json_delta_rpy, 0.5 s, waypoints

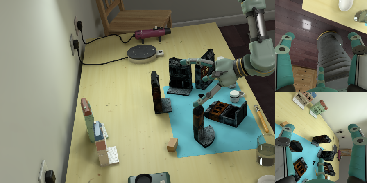R 411 -560 241, 27 -87 -42, -73 -47 50, 142, tips 0 -82 147, 71 41 146, -71 41 146. L 449 -54 251, 0 0 -100, 0 -100 0, 142, tips 0 82 147, 71 -41 147, -71 -41 147. Camera 1370 79 963, -61 -58 -54, -63 77 -12

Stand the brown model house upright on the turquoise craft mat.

{"done": true}
